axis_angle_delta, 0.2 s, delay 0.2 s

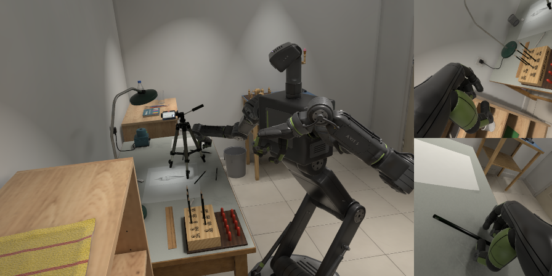R 53 -814 13, 5 -17 -98, -85 -52 5, 10, tips 17 29 106, 18 65 108, 7 44 74, -10 41 66, -22 39 59. L 389 272 418, 34 -12 -93, -40 88 -26, 10, tips 18 -29 106, 18 -64 108, 7 -44 74, -10 -40 66, -21 -39 60. Base. Camera 952 1002 837, -43 -83 -34, -87 48 -8

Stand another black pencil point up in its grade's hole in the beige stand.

right position: 0.0 0.0 -1.0; thumb: 0.0 0.0 0.0; index: 0.0 0.1 0.0; middle: 0.0 0.0 -0.1; ring: 0.0 0.0 0.0; little: 0.0 0.0 -0.1
left position: 0.0 0.0 0.0; rotation: -0.97 -0.23 0.06 0.1; gripper: 1.0; thumb: 0.0 0.0 0.0; index: 0.0 0.0 0.0; middle: 0.0 0.1 0.0; ring: 0.0 0.0 0.0; little: 0.0 0.0 0.0
base: 0.0 0.0 0.0
